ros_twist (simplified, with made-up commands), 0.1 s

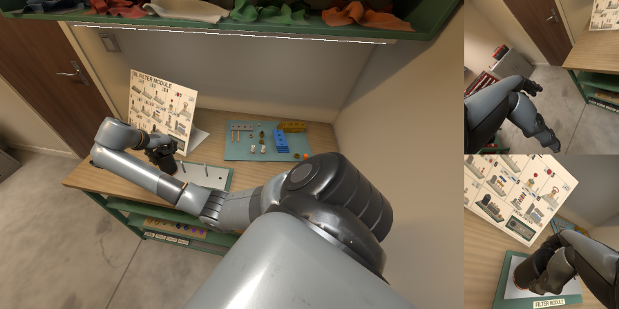R 596 -214 123, 1 1 -100, 11 -99 -1, 58, tips 15 7 123, 27 81 125, 6 82 125, -13 42 57. L 542 272 254, 0 0 -100, -100 0 0, 96, tips 17 13 122, 29 -106 123, 6 -107 125, -18 -107 121. Base. Head -48 48. Camera 102 -58 624, 45 -50 -74, -74 -67 0

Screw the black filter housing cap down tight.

right_twist: {linear: {x: -0.002, y: 0.005, z: -0.005}, angular: {x: 0.00, y: 0.01, z: -0.58}}
right_gripper: {position: 0.043}
right_thumb: {thumb_x: 0.000, thumb_y: 0.000, thumb_z: 0.000}
right_index: {index_x: 0.000, index_y: 0.000, index_z: 0.000}
right_middle: {middle_x: 0.000, middle_y: 0.000, middle_z: 0.000}
right_ring: {ring_x: 0.000, ring_y: 0.000, ring_z: 0.000}
left_twist: {linear: {x: 0.000, y: 0.000, z: 0.000}, angular: {x: 0.00, y: 0.00, z: 0.00}}
left_gripper: {position: 0.096}
left_thumb: {thumb_x: 0.000, thumb_y: 0.000, thumb_z: 0.000}
left_index: {index_x: 0.000, index_y: 0.000, index_z: 0.000}
left_middle: {middle_x: 0.000, middle_y: 0.000, middle_z: 0.000}
left_ring: {ring_x: 0.000, ring_y: 0.000, ring_z: 0.000}
cmd_vel: {linear: {x: 0.000, y: 0.000}, angular: {z: 0.00}}
head: {pan: 0.00, tilt: 0.00}
